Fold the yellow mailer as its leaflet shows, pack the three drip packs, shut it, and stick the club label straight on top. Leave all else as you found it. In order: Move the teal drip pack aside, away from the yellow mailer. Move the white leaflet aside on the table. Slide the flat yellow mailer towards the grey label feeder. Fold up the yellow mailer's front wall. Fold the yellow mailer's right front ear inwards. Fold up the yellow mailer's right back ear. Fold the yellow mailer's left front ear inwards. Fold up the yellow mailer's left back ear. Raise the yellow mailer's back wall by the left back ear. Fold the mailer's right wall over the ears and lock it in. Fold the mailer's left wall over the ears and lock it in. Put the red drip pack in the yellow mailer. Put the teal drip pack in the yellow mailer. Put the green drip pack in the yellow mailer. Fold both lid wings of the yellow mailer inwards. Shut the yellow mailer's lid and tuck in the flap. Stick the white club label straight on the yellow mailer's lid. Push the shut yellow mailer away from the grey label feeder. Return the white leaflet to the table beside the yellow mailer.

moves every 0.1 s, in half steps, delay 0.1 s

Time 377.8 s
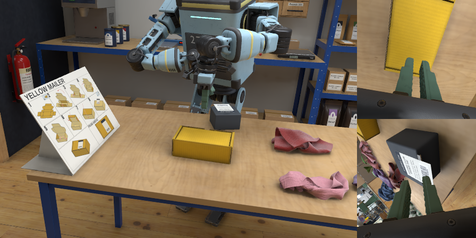C522 R550607608542563435491574566020e451581659 L532592513500600500478500402012e599535549

hold
hold
hold
hold
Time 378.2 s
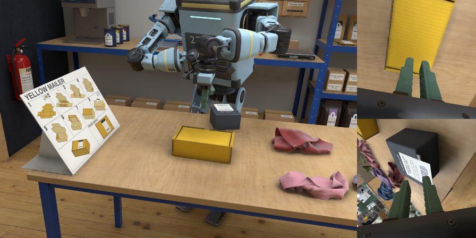C522 R549607608543563435491574566020e450581659 L531592513500600500478500402012e599535549

R501498498
hold
hold
hold
R516516504477500498503 L497500497
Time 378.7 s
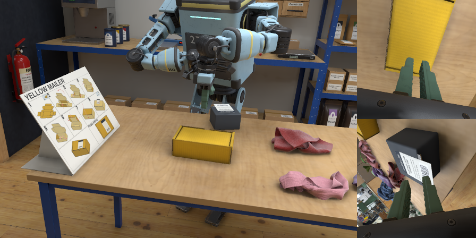C522 R549607607543563435492574566020e451581659 L531592513500600500478500402012e599535549

R533530510457500495500e531574579 L496500494
R538536518450500492500e546596619 L497500497
R538532518449500494500e558590638
R531530514453500496500e561570631
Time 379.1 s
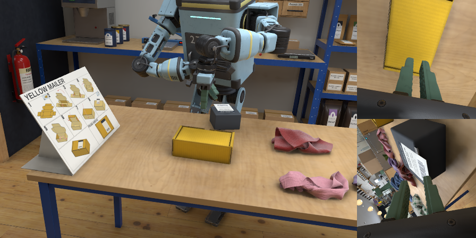C522 R556612609545539420495591542023e456594673 L531592512500600500478500402012e598535549

R517526500461500496500e555546607
R505524491467500497500e553532589
R502522488470500495500e560526581
R503518480480500497500e550518544
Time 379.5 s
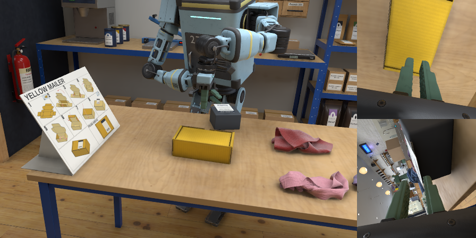C522 R560618608545511412499599512023e471606701 L531592512500600500478500402012e598535549

R505510468492500499497
R502500465
R501498473500500500491
R500498487
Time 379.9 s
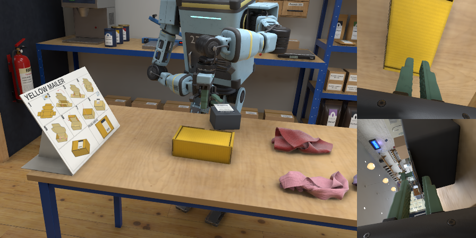C522 R560619603546508411499600508013e475608700 L531592512500600500478500402012e598535549

R501498496500500500488
hold
hold
R500490500
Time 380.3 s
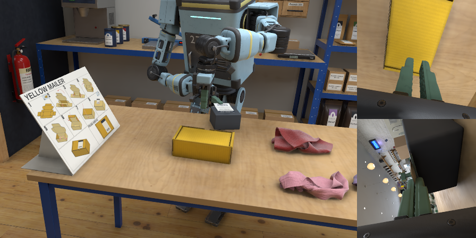C522 R560619602546508411499600508000e475608699 L531592512500600500478500402012e598535549

R502474501
R502450501
R499430502
R500426506
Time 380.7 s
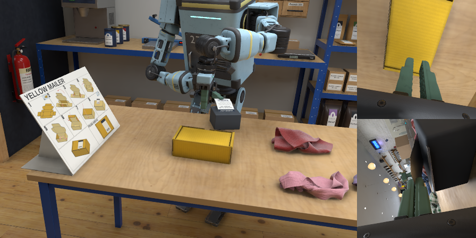C522 R561609602545508411499600508000e472606695 L531592512500600500478500402012e598535549

R499432508
R485452476500504500500
R466474430500510500500
R457488403500514500500
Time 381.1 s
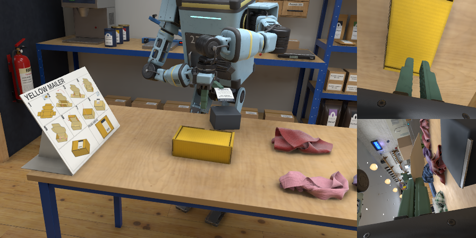C522 R557599596542508410499600509000e469604687 L531592512500600500478500402012e598535549

R454490398500514500500e499484440
R455492401500514500500e499482438
R455494401500514500500
R458500399500514500500
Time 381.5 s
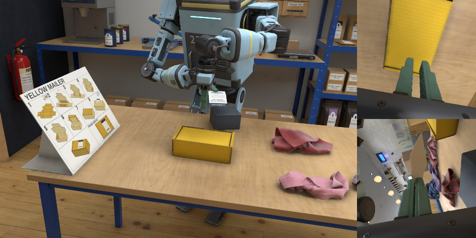C522 R547597574533508406500600509000e470601674 L531592512500600500478500402012e598535549

R462506401500512500500
R464510400500512500500
R463512397500514500500
R464512400500514500500e536482447
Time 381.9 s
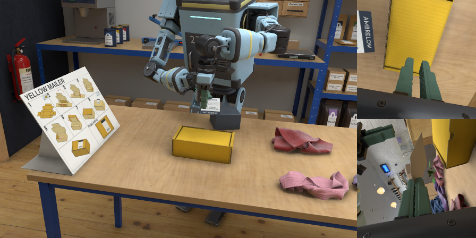C522 R540599552524508403501600509000e476598663 L531592512500600500478500402012e598535549

R462512399500514500500e540476444
R462510399500514500500e548474443
R464510402500514500500e555472443
R476508436
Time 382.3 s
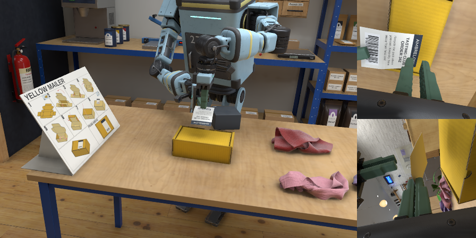C522 R532601529514508401502600508000e486592651 L531592512500600500478500402012e598535549

R492504476500504500500
hold
hold
hold
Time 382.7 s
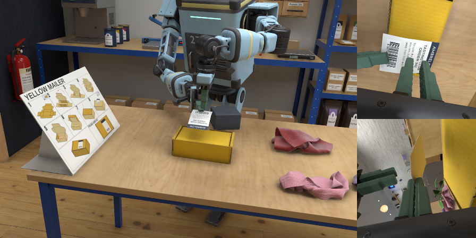C522 R531602526512508401502600508000e488591649 L531592512500600500478500402012e598535549

hold
hold
R499502502
hold
